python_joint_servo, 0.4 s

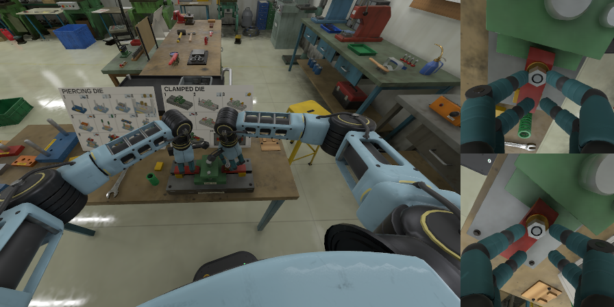R joints 73 35 -86 99 -108 89 -140, 468 -127 105, 3 -7 -100, 91 41 0, 26, tips 19 -21 131, 19 21 131, -19 22 131, -19 -21 131. L joints 72 16 -82 80 -110 94 -119, 497 47 105, 0 9 -100, -100 2 0, 16, tips 19 16 130, 19 -16 131, -19 -11 129, -19 11 129. Torso joints 751. Base. Camera 127 -22 624, 59 -17 -79, -28 -96 0
right.servo_j([1.281, 0.616, -1.505, 1.733, -1.882, 1.558, -2.442])
right.gripper.move(0.026)
right.move_thumb(0.019, -0.021, 0.131)
right.move_index(0.019, 0.021, 0.131)
right.move_middle(-0.019, 0.022, 0.131)
right.move_ring(-0.019, -0.021, 0.131)
left.servo_j([1.252, 0.282, -1.433, 1.390, -1.922, 1.635, -2.070])
left.gripper.move(0.016)
left.move_thumb(0.019, 0.016, 0.130)
left.move_index(0.019, -0.016, 0.131)
left.move_middle(-0.019, -0.011, 0.129)
left.move_ring(-0.019, 0.011, 0.129)
torso.move(0.751)
base.move(0.000, 0.000, 0.000)

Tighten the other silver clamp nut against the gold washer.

right.servo_j([1.305, 0.618, -1.533, 1.738, -1.887, 1.516, -2.789])
right.gripper.move(0.018)
right.move_thumb(0.019, -0.017, 0.131)
right.move_index(0.019, 0.017, 0.131)
right.move_middle(-0.019, 0.018, 0.131)
right.move_ring(-0.019, -0.017, 0.131)
left.servo_j([1.308, 0.283, -1.507, 1.384, -1.898, 1.543, -2.813])
left.gripper.move(0.000)
left.move_thumb(0.019, 0.015, 0.130)
left.move_index(0.019, -0.013, 0.130)
left.move_middle(-0.019, -0.010, 0.129)
left.move_ring(-0.019, 0.010, 0.129)
